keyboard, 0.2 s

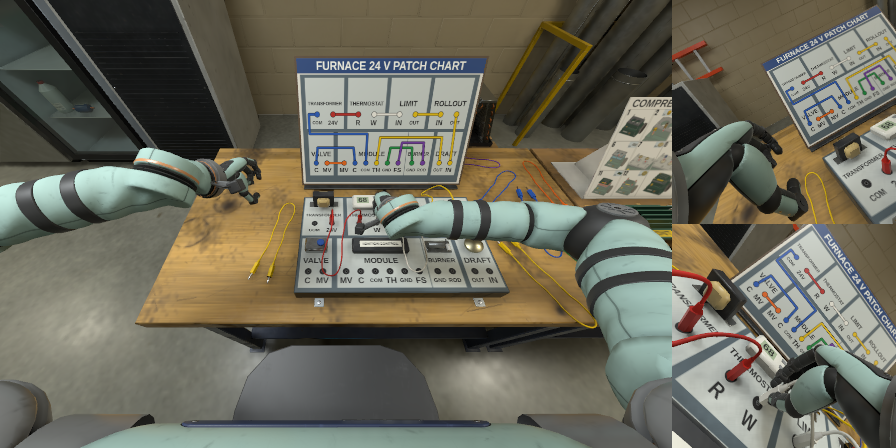R 118 491 384, 4 98 18, 0 -18 98, 4, tips 13 31 104, 20 47 105, 5 47 106. L -171 363 360, 35 92 17, 6 16 -99, 23, tips 13 -15 91, 13 -64 92, 5 -36 62. Base. Head 0 49. Camera 570, 0 81 58, 100 0 0

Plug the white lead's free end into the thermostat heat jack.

R> a1 f3 x4 index 0 -1 -1
